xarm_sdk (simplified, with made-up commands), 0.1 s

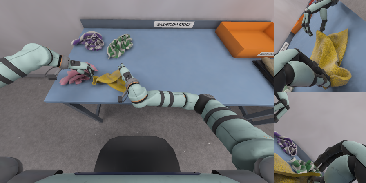R 516 86 883, 68 31 -67, 61 27 74, 21, tips 13 23 104, 18 56 105, 3 56 105. L 503 261 867, 4 -14 -99, -33 93 -14, 0, tips 13 -34 106, 18 -41 105, 4 -42 105. Base. Head 0 49. Camera 178 2 1274, 48 0 -87, 0 -100 0
right.set_servo_cartesian([515.6, 86.0, 883.3, 132.0, -0.2, 114.5])
right.set_gripper_position(222)
right.move_thumb(12.7, 22.5, 104.0)
right.move_index(17.7, 56.2, 105.1)
right.move_middle(3.4, 56.1, 105.0)
left.set_servo_cartesian([503.3, 260.6, 867.5, -171.7, -0.4, -160.6])
left.set_gripper_position(0)
left.move_thumb(13.5, -34.1, 105.8)
left.move_index(17.7, -40.9, 105.0)
left.move_middle(4.1, -41.9, 105.4)
base.move(0.0, 0.0, 0.0)
head.move(0.0, 48.7)

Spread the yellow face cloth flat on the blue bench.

right.set_servo_cartesian([515.5, 86.3, 883.0, 132.0, -0.2, 114.5])
right.set_gripper_position(167)
right.move_thumb(12.8, 26.8, 104.3)
right.move_index(17.8, 51.8, 105.0)
right.move_middle(3.3, 51.7, 105.0)
left.set_servo_cartesian([503.3, 260.6, 867.6, -171.7, -0.4, -160.5])
left.set_gripper_position(1)
left.move_thumb(19.7, -79.3, 78.1)
left.move_index(14.4, -16.8, 89.6)
left.move_middle(4.2, -28.4, 97.3)
base.move(0.0, 0.1, 0.0)
